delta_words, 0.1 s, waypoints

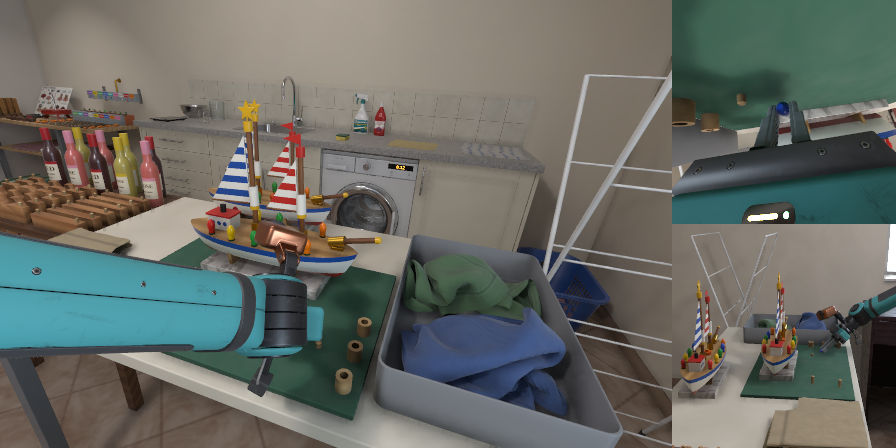R -54 400 457, 4 69 72, -100 0 5, 16. Base. Camera 443, 2 40 92, 100 -5 0

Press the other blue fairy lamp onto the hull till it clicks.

R left 5 up 32 away 10 tipnear 8 ccw 9 close 16 B500500500
